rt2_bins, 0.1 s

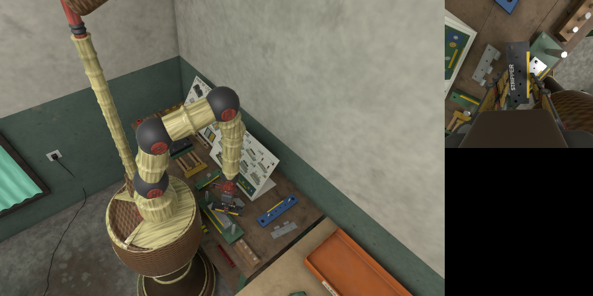R 355 -12 935, 1 0 -100, -62 -79 -1, 49. Base. Camera 24 -596 2173, 29 58 -76, 91 -42 3

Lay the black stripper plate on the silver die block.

0 121 130 128 128 127 98 178 128 128 128
